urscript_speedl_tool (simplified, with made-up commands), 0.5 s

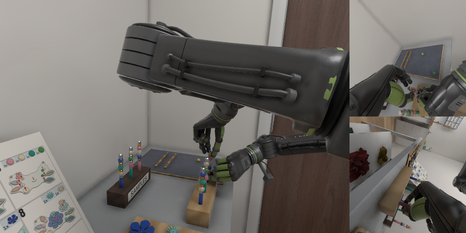R 124 334 643, -89 37 27, -29 -1 -96, 0, tips 16 35 124, 17 55 126, 7 45 62, -10 43 56, -22 41 51. L 121 250 647, 0 100 0, 48 0 -88, 21, tips 14 -29 124, 24 -64 125, 6 -65 125, -10 -41 66, -22 -39 59. Base. Camera 404, 1 21 98, 100 -3 0

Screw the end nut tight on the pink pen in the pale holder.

right: speedl(in_tool([0.000, -0.001, 0.000, 0.00, 0.00, 0.00]), a=5)
right: rq_move(254)
right: set_thumb([0.000, 0.000, 0.000])
right: set_index([0.000, 0.000, 0.000])
right: set_middle([0.000, 0.000, 0.000])
right: set_ring([0.000, 0.000, 0.000])
right: set_little([0.000, 0.000, 0.000])
left: speedl(in_tool([0.002, -0.002, -0.001, 0.01, -0.01, -1.95]), a=5)
left: rq_move(200)
left: set_thumb([0.000, 0.000, 0.000])
left: set_index([0.000, 0.000, 0.000])
left: set_middle([0.000, 0.000, 0.000])
left: set_ring([0.000, 0.000, 0.000])
left: set_little([0.000, 0.000, 0.000])
set_base([0.000, 0.000, 0.000])
